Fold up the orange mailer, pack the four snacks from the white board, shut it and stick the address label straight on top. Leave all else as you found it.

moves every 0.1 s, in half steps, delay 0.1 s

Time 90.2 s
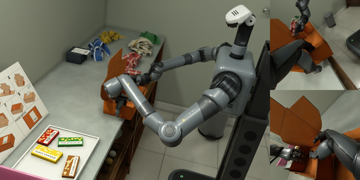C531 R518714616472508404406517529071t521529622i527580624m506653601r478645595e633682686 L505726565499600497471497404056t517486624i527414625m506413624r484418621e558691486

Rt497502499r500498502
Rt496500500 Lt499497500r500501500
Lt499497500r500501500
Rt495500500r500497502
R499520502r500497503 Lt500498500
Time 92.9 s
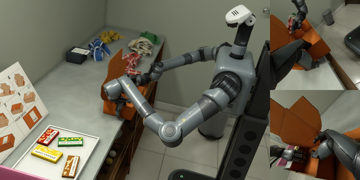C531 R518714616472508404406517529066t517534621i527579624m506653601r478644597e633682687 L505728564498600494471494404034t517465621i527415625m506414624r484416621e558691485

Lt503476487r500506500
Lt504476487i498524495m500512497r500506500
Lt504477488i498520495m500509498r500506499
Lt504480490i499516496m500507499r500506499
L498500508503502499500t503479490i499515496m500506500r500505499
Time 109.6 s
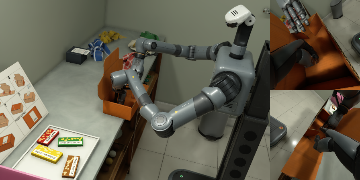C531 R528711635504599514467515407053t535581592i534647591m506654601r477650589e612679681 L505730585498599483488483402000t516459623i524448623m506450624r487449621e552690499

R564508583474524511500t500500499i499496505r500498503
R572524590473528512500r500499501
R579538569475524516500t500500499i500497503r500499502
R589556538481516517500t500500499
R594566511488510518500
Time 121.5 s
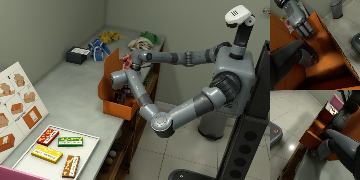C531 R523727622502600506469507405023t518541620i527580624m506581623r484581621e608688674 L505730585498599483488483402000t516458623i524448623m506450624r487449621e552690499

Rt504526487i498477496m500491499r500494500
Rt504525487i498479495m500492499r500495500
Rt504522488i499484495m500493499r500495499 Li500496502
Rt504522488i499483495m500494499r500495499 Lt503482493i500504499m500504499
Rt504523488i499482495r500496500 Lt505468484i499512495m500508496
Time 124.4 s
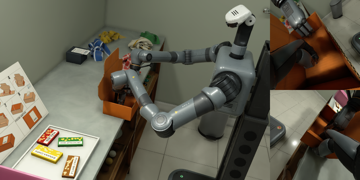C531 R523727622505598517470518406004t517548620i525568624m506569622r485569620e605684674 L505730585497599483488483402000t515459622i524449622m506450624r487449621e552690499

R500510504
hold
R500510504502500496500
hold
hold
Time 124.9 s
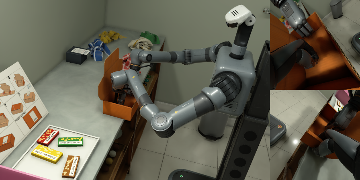C531 R523727622505598519469519407004t517548620i525568624m506569622r485569620e604684674 L505730585497599483488483402000t515459621i524449622m506450624r487449621e552690499

R499508502498500499500t503515493i500491498m500497500r500498500
R498506499493500501500t500501500i500499500m500499500r500500501
R496506498490500501500t500499500i500501500m500501500r500501500
R497504496489500503500t500499500i500502500m500502500r500502500
R496500495489500503500t500499499i500503500m500503500r500503499 Lm500497502
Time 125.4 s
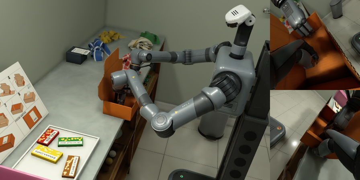C531 R523727622505599514469515406007t517545622i525568624m506569622r485569621e606685674 L505730585497598483488483402000t515459622i524449622m506450624r487449621e552690499

R497498494489500503500t500499499i500503500m500503500r500504500
R497498494489500503500t500487501i501507501m500507501r499506500
R496496495491500504500t501479501i500505501r500504501
R497498496495500502500t501477501i500502501m500504502r500501501
Rt500489501i500499500m500500501r500498500
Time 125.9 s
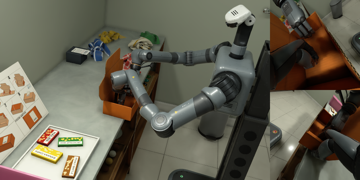C531 R522726621501600504469504405027t517532623i526575625m506576623r485576621e608687674 L505730585497598483488483402000t515460622i524449622m506450623r487449621e552690499

Rt500498501i500497500m500498501r500497500
Rt500502500i500497500m500496500r500497500
R497496501m500496500
R497468501497500501500m500497500
R497438501m500498500
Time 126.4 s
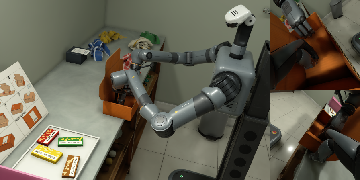C531 R522726620501600503469504405035t517521623i526572625m506574624r485572621e608687674 L505730585497599483488483402000t515460622i524449622m506450623r487449621e552690499

R498426499497500501500
R501426503496502500500 L499512497502500501500
R516432525496508500500 L498500508507502513500
R534444551498516499500 L497486521513504526500m500497502
R549454568500522500500 L496484537520502534500t500498500
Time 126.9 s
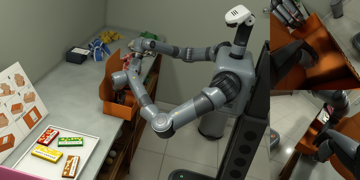C531 R523707622500600500467500406034t517522623i526572625m506572624r485572621e608682678 L505730585493599485488485402000t515459622i524448623m506449624r487449621e553690498

R551460569500524500500 L494488545521502537500t501492498i500502500m500502499
R533476543 L481494538515502527500t503478490i499513495m500507496
R510494515 L467498527t499506501i500501501m500499500
L457502520503500504500t499507502i500501501m500499501
L461502517
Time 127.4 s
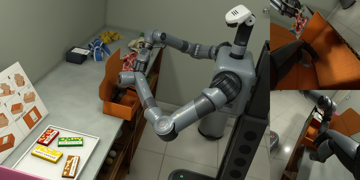C531 R533699636499600500453500412034t517522623i526572625m506572624r485572621e622678686 L500727595470595499488495401000t515455620i524446624m506447625r487449621e555693499

R500500500500502500500 L478500511t500504501
Lt501501501i500501500m500501500
R503500499500500500500 L500498500i500501500m500501499
Lm500501499
Lt501498500m500501499
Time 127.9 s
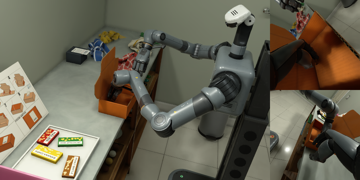C531 R533699635500600500453500412034t517522623i526572625m506572624r485572621e621678685 L495727598469595499488495401000t515462623i524447625m506447626r487449621e553692502

Li500501500
Lt501497501m500501500
R499498502 Lt501494498i500506498m500503499
Lt503478490i499515493m500508496
R500500500 Lt504473486i499517491m500509495
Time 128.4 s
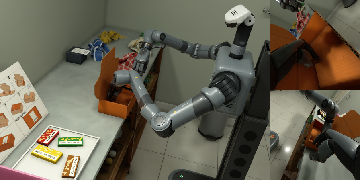C531 R533699636500600500453500412034t517522623i526572625m506572624r485572621e621678685 L494727598469595499488495401000t516459623i524449625m506449625r487449621e553692502

Lt503482492i499511495m500505497
Lt502492497i499506498m500503499
Lt501500500i500502500m500501500
Lt501502500i500501500m500499500 B502500500
B503500500
B505500500
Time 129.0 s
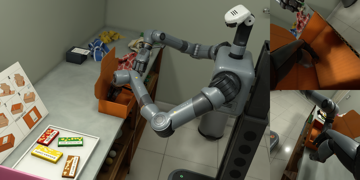C531 R532699636500600500453500412034t517522623i526572625m506572624r485572621e621678686 L494727598469595499488495401000t516459622i524448625m506449624r487449621e552692502

Lm500501500 B506500500
Lm500501500 B508500500
B509500500
B509500500
Lm500501500 B509500500
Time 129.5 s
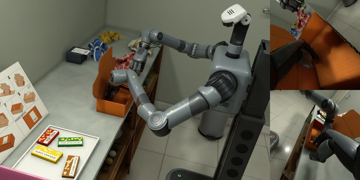C531 R529699637500600500453500412034t517522623i526572625m506572624r485572621e618678687 L490727599469595499488495401000t516460622i524449625m506449624r487449621e549692503

B510500500
B511500500
B510500500
Li500502499 B509500500
B509500500
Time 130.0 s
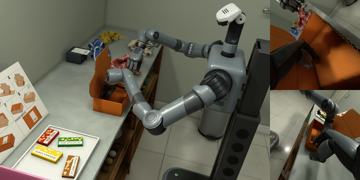C531 R523699639500600500453500412034t517522623i526572625m506572624r485572621e613678688 L485727601469595499488495401000t516460622i524449625m506450625r487449621e544692505

Lt501498500 B508500500
B506500500
B504500500
B503500500
hold
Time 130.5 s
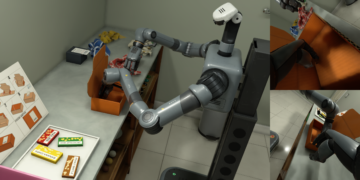C531 R520699639500600500453500412034t517522623i526572625m506572624r485572621e609678689 L482727602469595499488495401000t516460623i524449625m506450625r487449621e540692506

B501500500
B502500500
B504500500
B505500500
B506500500
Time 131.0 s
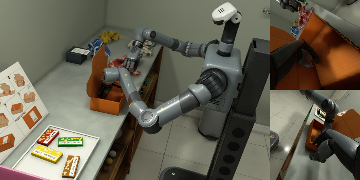C531 R519699640500600500453500412034t517522623i526572625m506572624r485572621e608678690 L481727602469595499488495401000t516460623i524449625m506450625r487449621e539692506

B507500500
Lt501498499 B509500500
B510500500
B510500500
B510500500
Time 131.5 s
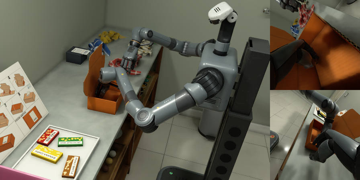C531 R515699641500600500453500412034t517522623i526572625m506572624r485572621e604678691 L476727603469595499488495401000t516460622i524449625m506450625r487449621e535692508

B510500500
B510500500
B509500500
B508500500
B507500500
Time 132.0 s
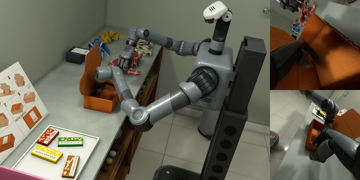C531 R510699643500600500453500412034t517522623i526572625m506572624r485572621e599678692 L471727605469595499488495401000t516460622i524449625m506450625r487449621e530692509

B506500500
B505500500
hold
Lt501497500i500502499
B501500500
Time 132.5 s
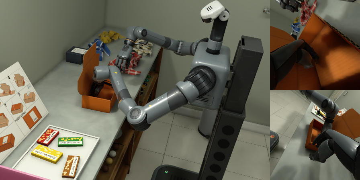C531 R507699643500600500453500412034t517522623i526572625m506572624r485572621e596678693 L469727606469595499488495401000t516460622i524449625m506450625r487449621e527692510

B503500500
B504500500
B505500500
B507500500
B508500500
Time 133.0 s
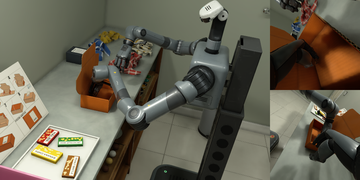C531 R505699644500600500453500412034t517522623i526572625m506572624r485572621e594678694 L467727606469595499488495401000t516459623i524448624m506449625r487449621e526692510

B509500500
B509500500
B510500500
B510500500
B510500500
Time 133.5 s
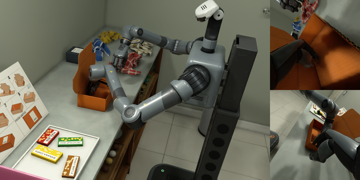C531 R501699645500600500453500412034t517522623i526572625m506572624r485572621e590678695 L462727608469595499488495401000t516459623i524448624m506449625r487449621e521692512

B510500500
B509500500
B508500500
B507500500
Lt501498499 B506500500
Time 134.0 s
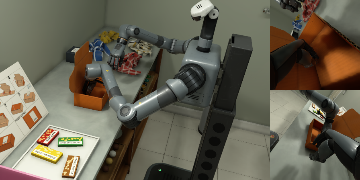C531 R496699647500600500453500412034t517522623i526572625m506572624r485572621e585678696 L457727609469595499488495401000t516459623i524448624m506449625r487449621e516692513

B504500500
hold
hold
B502500500
B505500500
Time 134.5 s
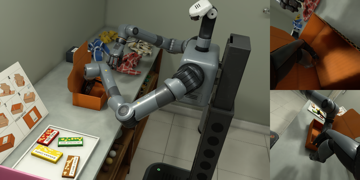C531 R495699647500600500453500412034t517522623i526572625m506572624r485572621e583678697 L456727609469595499488495401000t516459623i524449624m506449625r487449621e514692514

B507500500
B508500500
B509500500
B509500500
B508500500
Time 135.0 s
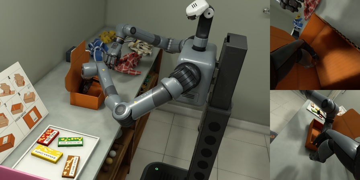C531 R491699648500600500453500412034t517522623i526572625m506572624r485572621e580678698 L452727611469595499488495401000t516459623i524449624m506449625r487449621e511692515

B506500500
B504500500
hold
hold
L503492499499500497500
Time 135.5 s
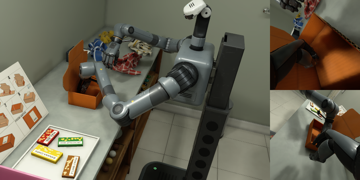C531 R488699649500600500453500412034t517522623i526572625m506572624r485572621e577678699 L450727611469595499488495401000t516459623i524449624m506449625r487449621e508692516

L514454496501502482500t500503501i500497501m500496501r500495501
L524414490500502466500t500520502i502480503m500480502r498479503
L528396479502494460500t500536502i503466502m500463501r497468501
L525404463503482461500t500536500i503466500m500469500r497468499
L513440434503456474500i502477497
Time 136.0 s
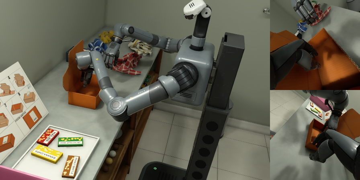C531 R488699649500600500453500412034t517522623i526572625m506572624r485572621e577678699 L455710608492600500491499400044t516484625i526423627m506423627r485424623e504686516

L503474408502432488500m500489498r499488498
L497492398500422496500t501503499
L497494398499422497500
L496494400500422500500
L495496401500422500500
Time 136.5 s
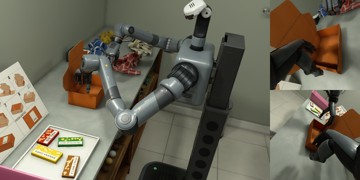C531 R488699649500600500453500412034t517522623i526572625m506572624r485572621e577678699 L456704583500600500552500415076t517499623i528407624m506407625r483407621e514689496

L496496400498422499500
L493498396498422499500
L488500393498422499500
L482504387499422497500
L473510383498424499500
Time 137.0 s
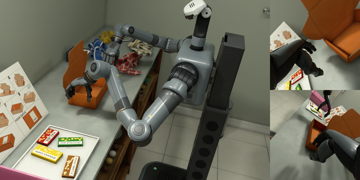C531 R488699649500600500453500412034t517522623i526572625m506572624r485572621e577678699 L454703555500600501596500472076t517500623i528407624m506407625r483407621e527690482

L467516374498424499500
L463516372498426499500
L461516371498426499500
L460518373498426499500
L463518372498426499500
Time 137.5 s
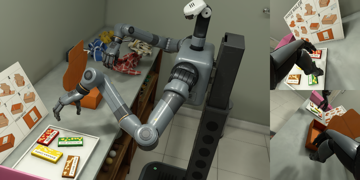C531 R488699649500600500453500412034t517522623i526572625m506572624r485572621e577678699 L445706521500600501591500541076t517500623i528407624m506407625r483407621e534692478

L463516372498428499500
L463518372498426499500
L462518374498426499500e467488514
L466516383498432499500e464482515
L479510427498458499500e474486511
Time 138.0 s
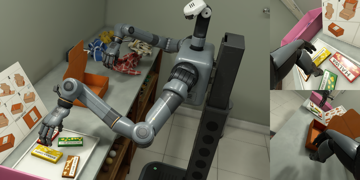C531 R488699649500600500453500412034t517522623i526572625m506572624r485572621e577678699 L436710487500600501545500589076t517500623i528407624m506407625r483407621e530691481

L493504476
L499500497498498499500
L502500501
L500506500
L496526503500502500500
